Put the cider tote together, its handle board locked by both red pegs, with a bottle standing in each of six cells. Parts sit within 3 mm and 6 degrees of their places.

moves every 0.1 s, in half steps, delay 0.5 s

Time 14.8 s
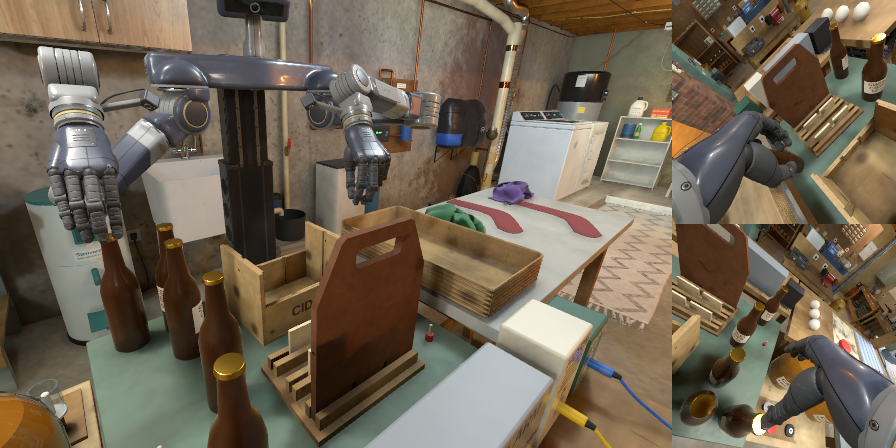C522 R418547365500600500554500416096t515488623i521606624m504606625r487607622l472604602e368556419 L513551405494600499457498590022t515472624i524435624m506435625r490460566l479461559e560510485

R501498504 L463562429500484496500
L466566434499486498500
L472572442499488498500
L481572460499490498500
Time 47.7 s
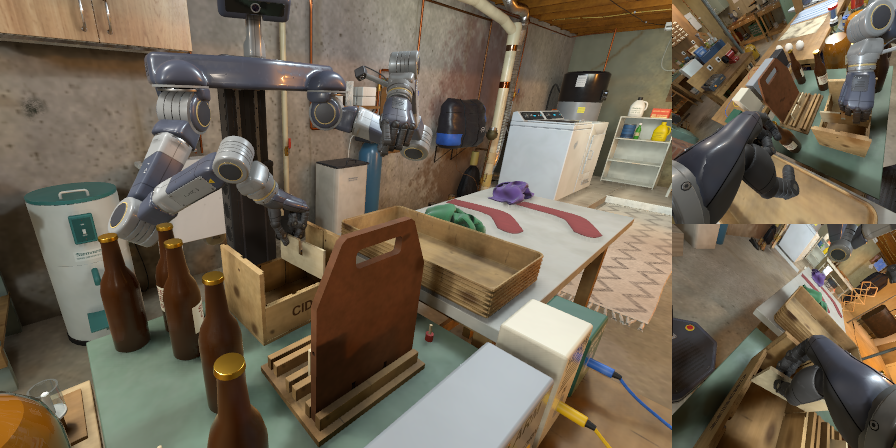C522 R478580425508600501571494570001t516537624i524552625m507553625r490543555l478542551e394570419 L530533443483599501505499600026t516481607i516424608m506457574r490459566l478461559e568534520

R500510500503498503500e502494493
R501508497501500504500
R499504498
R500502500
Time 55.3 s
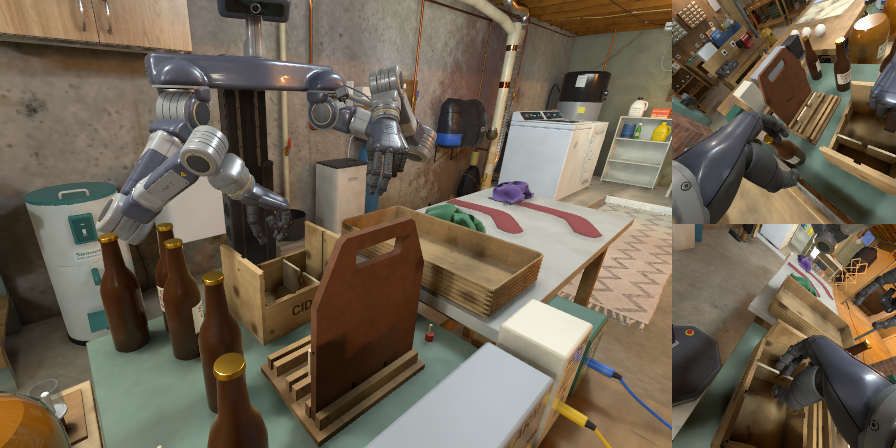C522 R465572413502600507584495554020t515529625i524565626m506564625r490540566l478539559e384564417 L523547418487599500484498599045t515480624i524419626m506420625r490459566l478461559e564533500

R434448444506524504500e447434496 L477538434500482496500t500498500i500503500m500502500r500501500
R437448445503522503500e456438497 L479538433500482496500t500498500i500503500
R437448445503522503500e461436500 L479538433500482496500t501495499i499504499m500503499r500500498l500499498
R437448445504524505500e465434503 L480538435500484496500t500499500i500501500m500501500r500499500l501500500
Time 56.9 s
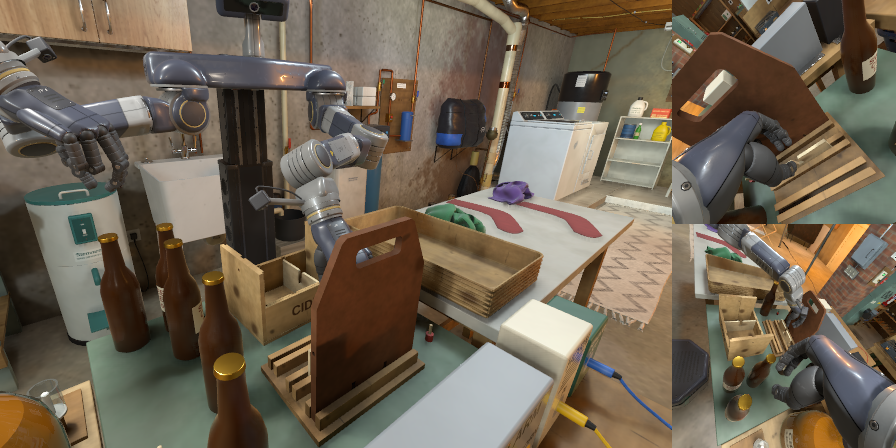C522 R415533369501598518600500495020t515529625i524565626m506564625r490540566l478539559e354520415 L505584360500600502438498578024t515473625i524434625m506434625r490460566l478461559e517531454

hold
hold
hold
hold
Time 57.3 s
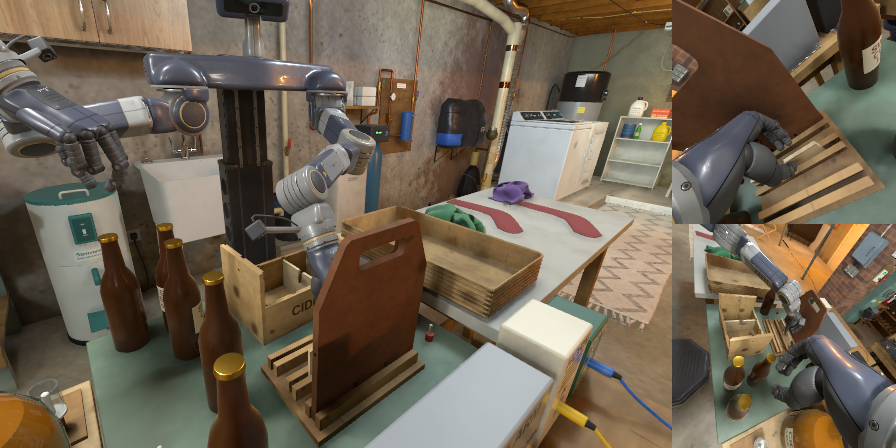C522 R415533369501598517600500495020t515529625i524565626m506564625r490540566l478539559e354520415 L505591358499600501437498577024t515473625i524434625m506434625r490460566l478461559e515533454

R504498505 L502498506
hold
R502498506
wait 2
L502514506t500495500i500504500m500504500
L502530506i500505500
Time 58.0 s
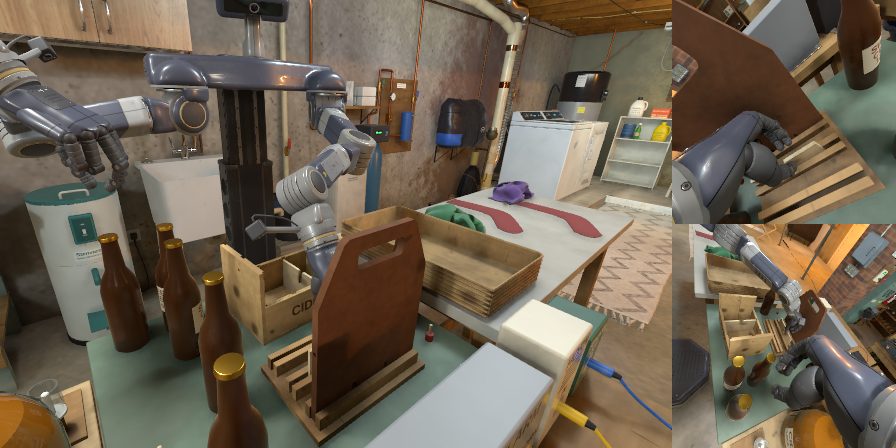C522 R416533369501598517600500495020t515529625i524565626m506564625r490540566l478539559e354520415 L505591358499600501437498578024t515473625i524434625m506434625r490460566l478461559e515533454

L501534504t500495500i500505500m500505500
L501528504497500499500t500495500i500505500m500505500
L501514504t500495500i500505500m500505500
Lt500495500i500505500m500505500
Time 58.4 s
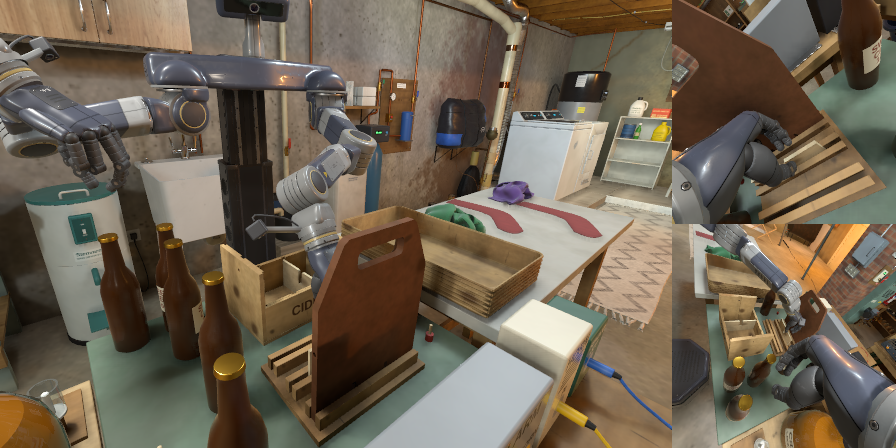C522 R416533369501598517600500495020t515529625i524565626m506564625r490540566l478539559e354520415 L505591358499600501437499578024t515472625i524434625m506434625r490460566l478461559e515534454

L501498504t500495500i500505500m500505500
Lt500495500i500505500m500505500
Lt499500500i500506500m500501500
Lt500494498i499502499m500502499r500500499
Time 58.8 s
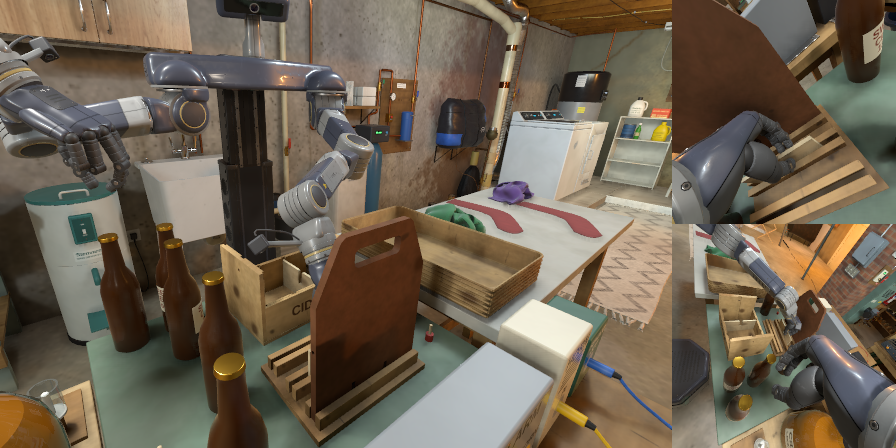C522 R416533369501598517600500495020t515529625i524565626m506564625r490540566l478539559e354520415 L505598358500600501437499578011t515466625i524440625m506440625r490460566l478461559e514536454

Lt501487495i498504497m500504497r500500498l501500498
Lt502480492i498506496m499507496r500500497
Li498508497r500500497l501499497
Lt502483494m499508496r500500497
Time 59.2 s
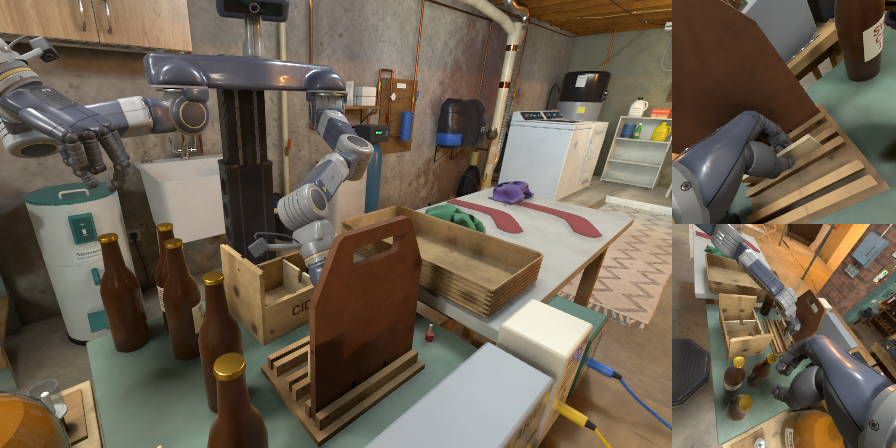C522 R416533369501598517600500495020t515529625i524565626m506564625r490540566l478539559e354520415 L505598358500600500437500578003t515463625i524445626m506445626r490460566l478461559e514536454

Lt502484494i498509497r500500497l501500498
Lr500500497l500500498
Lr500500497l500500498
L500492504
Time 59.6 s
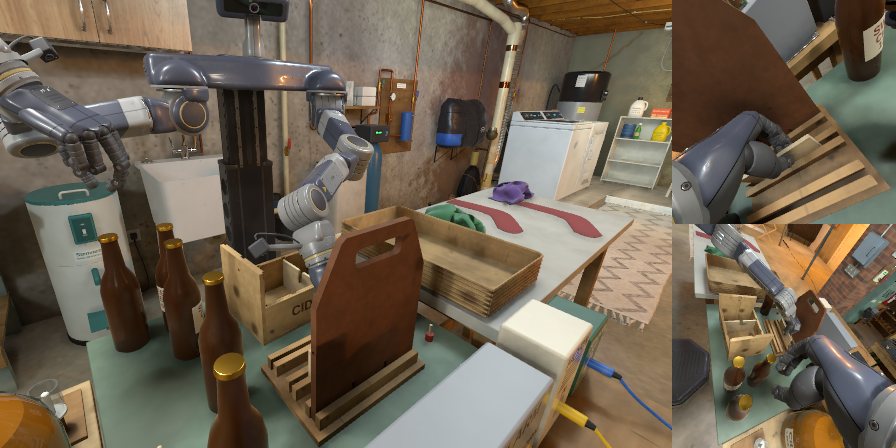C522 R416533369501598517600500495020t515529625i524565626m506564625r490540566l478539559e354520415 L505598358500600501437499578001t515461624i524444625m506445625r490460564l479461558e514536454

L500468504r500499497l500499498
L502438506500502500500e518470496
L506414515500510500500
L510400526500518500500r500499499l500499498
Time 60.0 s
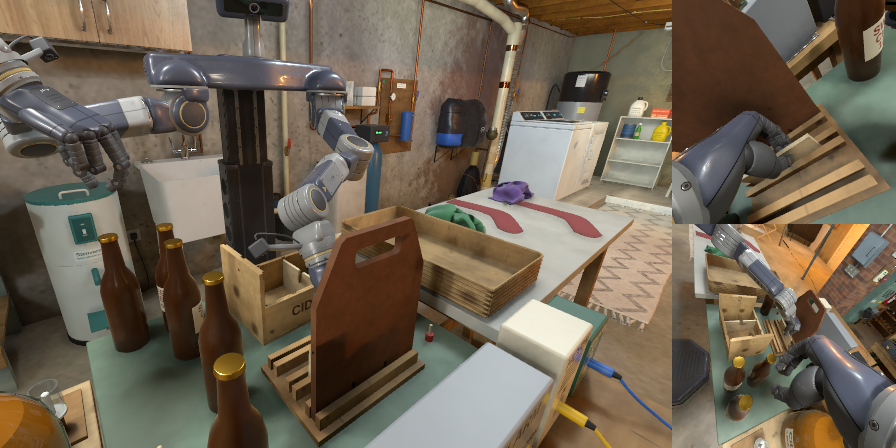C522 R416533369501598517600500495020t515529625i524565626m506564625r490540566l478539559e354520415 L505598358500600500437499578001t515461624i523445626m506445625r490460561l479460555e514536454

R501498504 L513398536500526500500
L516400543500532500500
L518402547500536500500r499499499e566470529
L514406548501538497500e558466529
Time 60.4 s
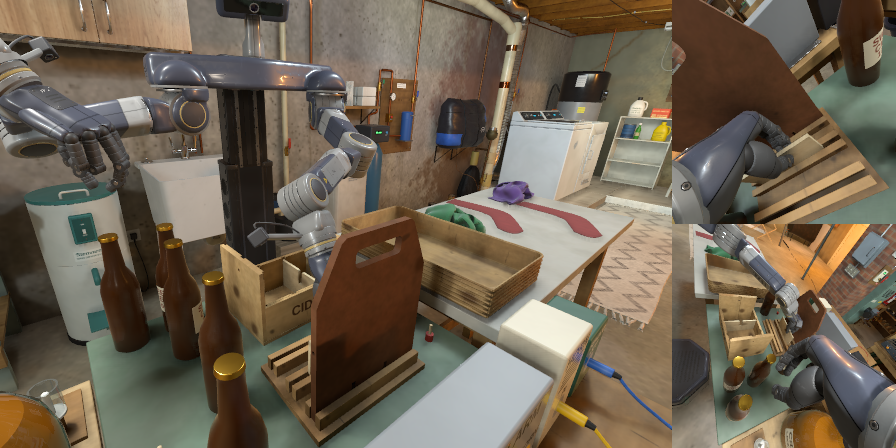C522 R416533369501598517600500496020t515529625i524565626m506564625r490540566l478539559e354520415 L505589359500600500438500579001t515461624i523445626m506445625r490459558l479459553e520532455

L503422548501538497500e547476529
L492442546500538500500e538488526
L478468544500538500500e527500522
L466490545500538500500e520510518
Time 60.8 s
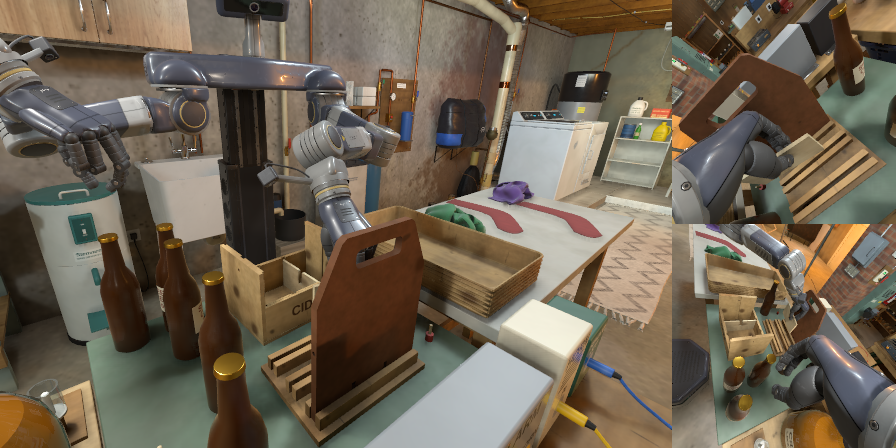C522 R416533369501598517600500495020t515529625i524565626m506564625r490540566l478539559e354520415 L508567367500600500456500590001t515461624i523445626m506445625r490459557l478458551e536526461

L456510547500536500500e515520518
L449520545499536498500e510524515
L446526544499538498500e507524512
L447526546500538500500
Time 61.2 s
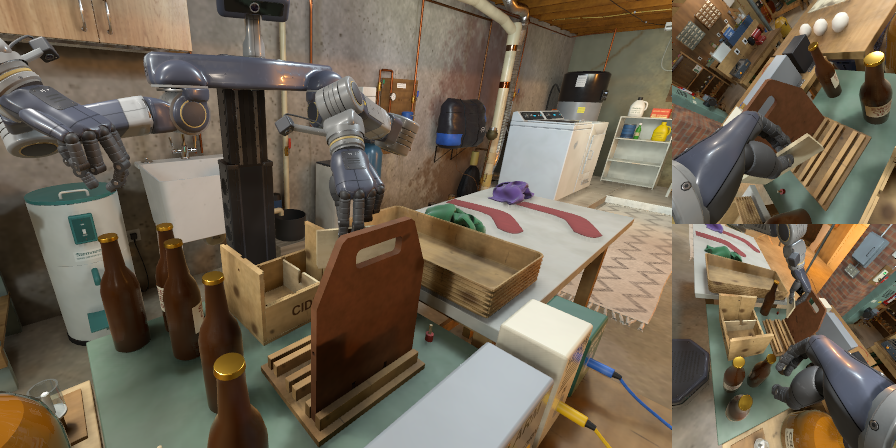C522 R416533369501598517600500495020t515529625i524565626m506564625r490540566l478539559e354520415 L508552376502600499483501599001t515461624i523445626m506445625r490458556l478458551e545523468

L447524546500536500500
L447524546499536498500
L447526546501538497500
L446526544502538499500
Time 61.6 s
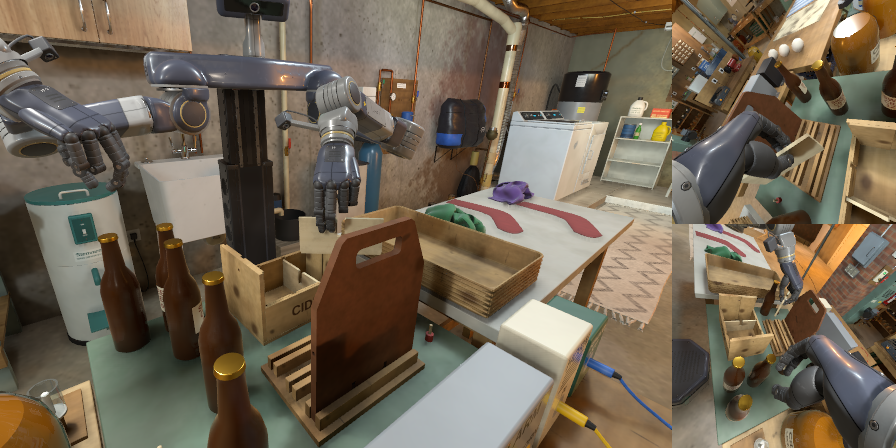C522 R416533369501598517600500495020t515529625i524565626m506564625r490540566l478539559e354520415 L498555386503600498512501599001t515461624i523445626m506445625r490458556l478458551e548528471

L446524544500538500500e494518502
L447526546500536500500e494516502
L449530545500536500500e492520501
L453536541499534498500e489522500
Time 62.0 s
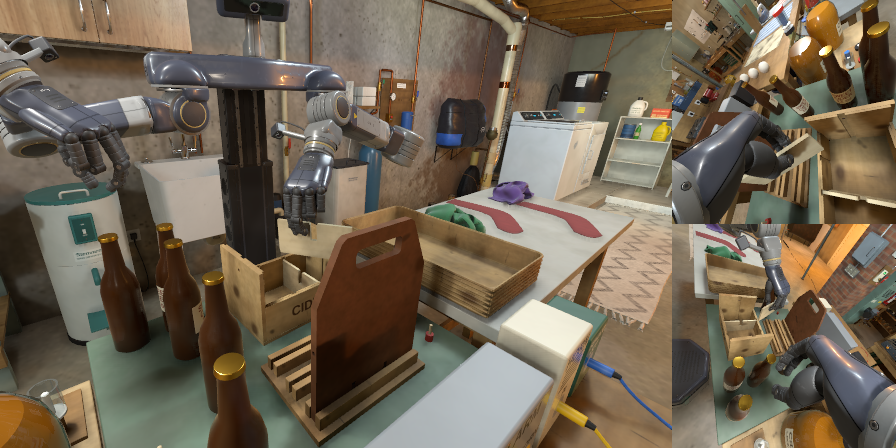C522 R416533369501598517600500495020t515529625i524565626m506564625r490540566l478539559e354520415 L486561395504600497539501592001t515461624i523445626m506445625r490458556l478458551e548534473

L469544526500520500500e491526505
L487546511500508500500e495528510
L500530504e498516507
L501510504t501484494i499509496r500499499
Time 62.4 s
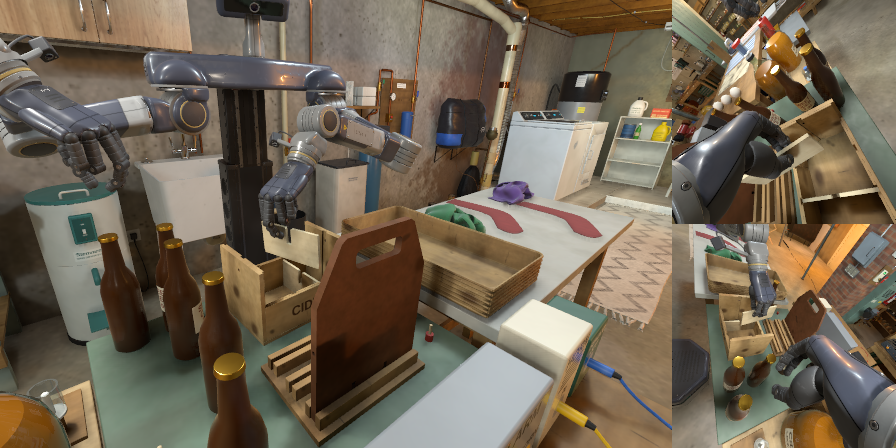C522 R416533369501598517600500495020t515529625i524565626m506564625r490540566l478539559e354520415 L474567404504600497564500577001t515461624i523445626m506445625r490458556l478458551e547538474

hold
hold
hold
hold
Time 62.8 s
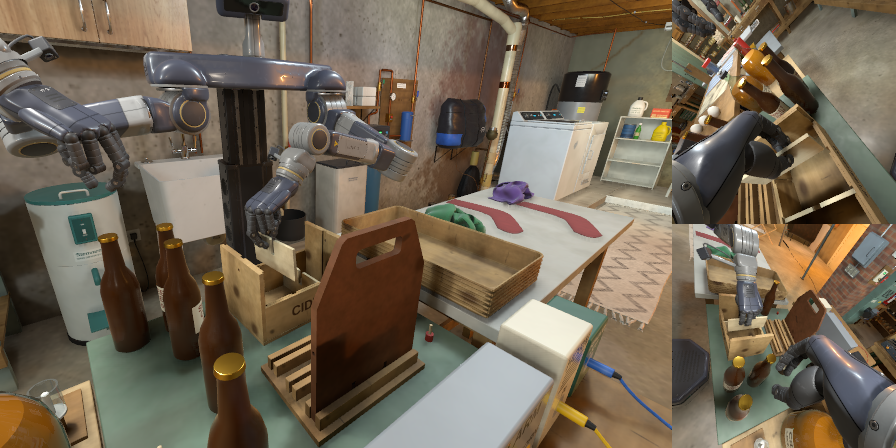C522 R416533369501598517600500495020t515529625i524565626m506564625r490540566l478539559e354520415 L468577409504600496574500568001t515461624i523445626m506445625r490458556l478458551e545543475

hold
L503498501
L502498499
hold
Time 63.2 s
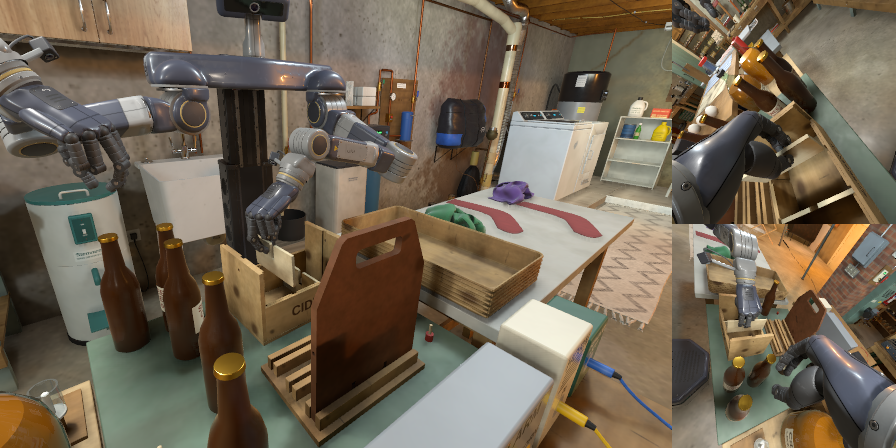C522 R416533369501598517600500495020t515529625i524565626m506564625r490540566l478539559e354520415 L468577409504600496573500568001t515461624i524445625m506445625r490457556l478458551e545543475

hold
hold
L500504506494498500500
L501508508490496502500
L500510506
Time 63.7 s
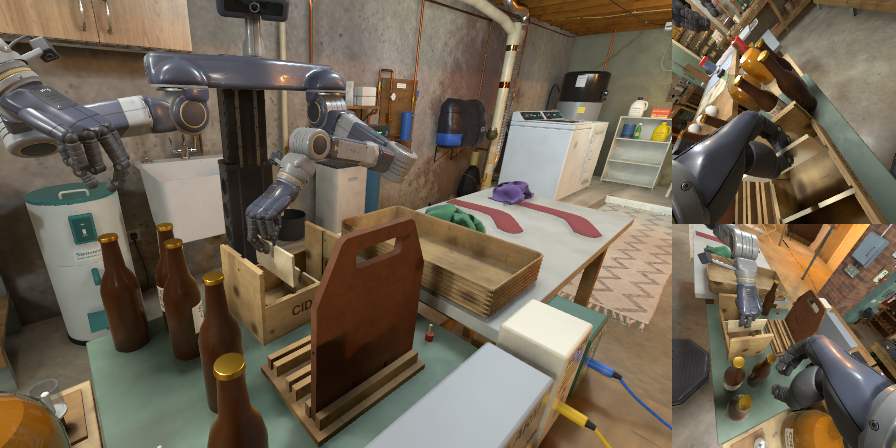C522 R416533369501598517600500495020t515529625i524565626m506564625r490540566l478539559e354520415 L468577408504600496573500568001t515461624i524445625m506445625r490457556l478458551e545543475

L501508504
L501506502
L500506504
L496504508498500501500
L496502508
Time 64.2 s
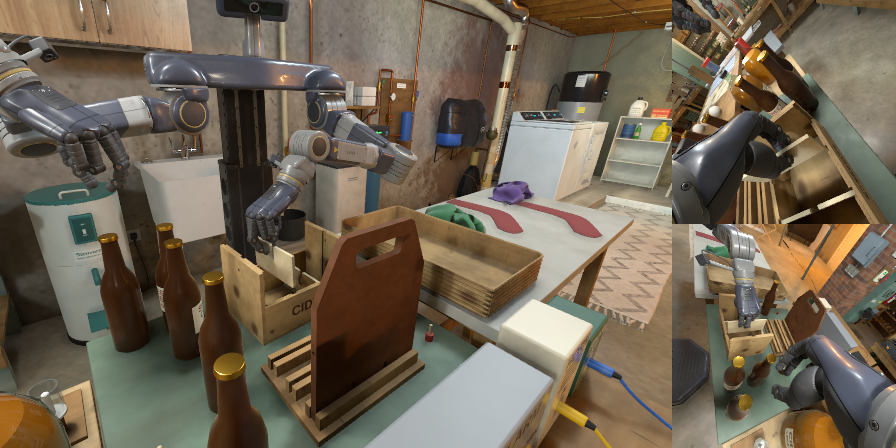C522 R416533369501598517600500495020t515529625i524565626m506564625r490540566l478539559e354520415 L468578409503600492572503569001t515461624i524445625m506445625r490457556l478458551e546545477

L500502504501500502500
L503502501503500503500
L504504499505500502500
L504508499503500503500
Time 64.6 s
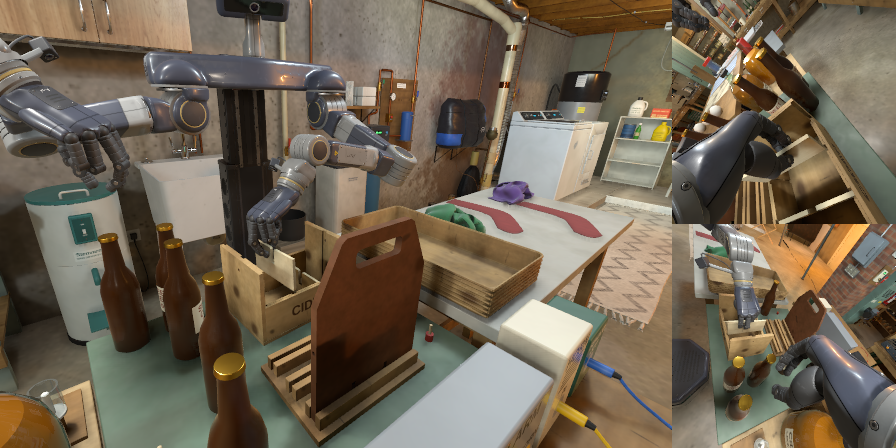C522 R416533369501598517600500495020t515529625i524565626m506564625r490540566l478539559e354520415 L468580409503600492572503569001t515461624i524445625m506445625r490457556l478458551e546546478

L502510499503500503500
L504508500
L503504501501500502500
hold
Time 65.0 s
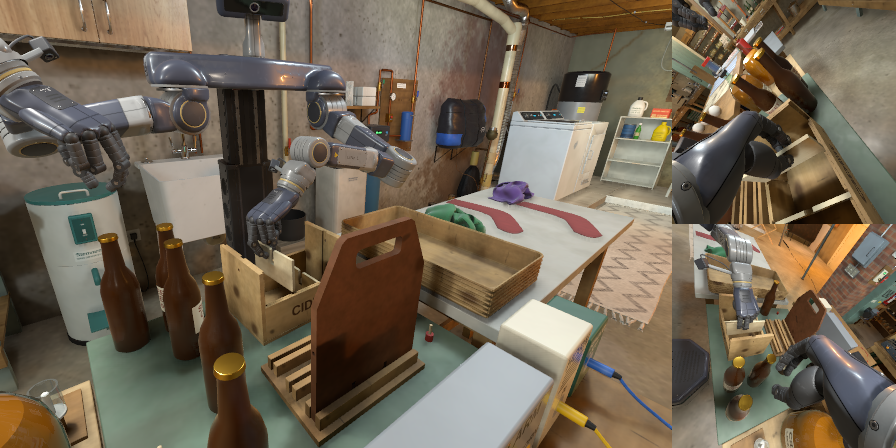C522 R416533369501598517600500495020t515529625i524565626m506564625r490540566l478539559e354520415 L468581409502600493572504569001t515461624i524445625m506445625r490457556l478458551e546547478

hold
hold
hold
L500516504
